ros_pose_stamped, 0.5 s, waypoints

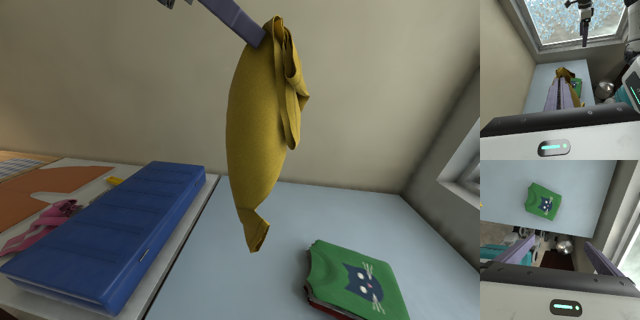R 340 -378 1251, 0 0 -100, 0 -100 0, 128. L 457 46 1397, 13 -81 -58, -99 -11 -7, 4. Base. Head 10 28. Camera 160 16 1346, 87 15 -47, 17 -98 0
right_pose: {position: {x: 0.3399, y: -0.3778, z: 1.2511}, orientation: {x: -1.000, y: 0.000, z: 0.000, w: 0.000}}
right_gripper: {position: 0.1280}
left_pose: {position: {x: 0.4574, y: 0.0462, z: 1.3970}, orientation: {x: 0.650, y: -0.605, z: 0.362, w: 0.284}}
left_gripper: {position: 0.0037}
base: {forward: 0.0000, left: 0.0000, turn_left: 0.000}
head: {pan: 0.175, tilt: 0.487}

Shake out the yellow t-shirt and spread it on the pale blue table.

right_pose: {position: {x: 0.3401, y: -0.3778, z: 1.2509}, orientation: {x: -1.000, y: 0.000, z: 0.000, w: 0.000}}
left_pose: {position: {x: 0.4688, y: 0.0469, z: 1.3975}, orientation: {x: 0.700, y: -0.543, z: 0.390, w: 0.249}}
left_gripper: {position: 0.0032}
head: {pan: 0.173, tilt: 0.489}
